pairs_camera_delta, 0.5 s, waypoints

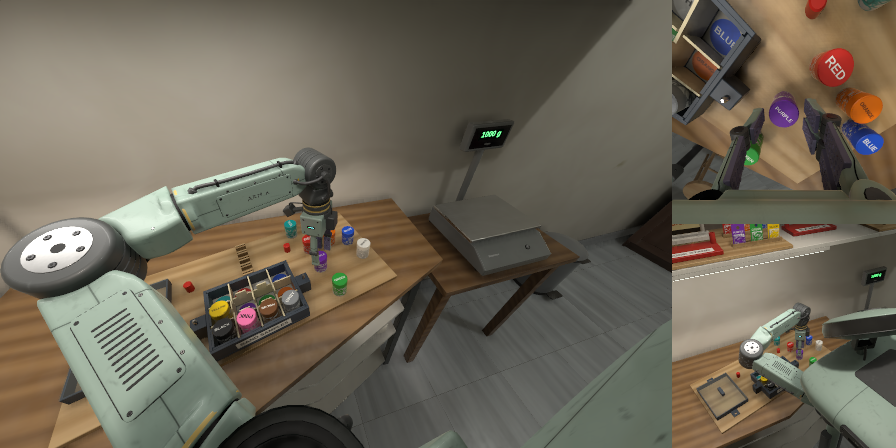R -45 75 617, 0 77 64, 28 -61 74, 50. Base. Camera 1354, 0 -77 -64

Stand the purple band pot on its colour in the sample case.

position x=+0 y=+3 z=+2 grip=-15
